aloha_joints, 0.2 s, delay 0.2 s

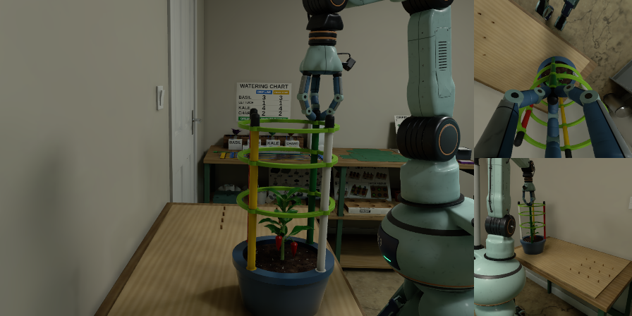R joints -32 -9 108 -5 74 -61, 299 170 1187, 1 0 -100, -6 100 0, 10, tips 0 -12 144, 10 5 144, -13 8 145. Torso joints 272. Base. Camera 458 1079 1257, 2 -98 -19, -100 -3 2
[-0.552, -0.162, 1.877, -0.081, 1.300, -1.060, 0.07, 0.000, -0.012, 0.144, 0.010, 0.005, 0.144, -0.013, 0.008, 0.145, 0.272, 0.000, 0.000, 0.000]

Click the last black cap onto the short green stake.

[-0.553, -0.162, 1.864, -0.081, 1.318, -1.060, 0.00, 0.000, -0.013, 0.144, 0.009, 0.005, 0.145, -0.012, 0.008, 0.146, 0.272, 0.000, 0.000, 0.000]
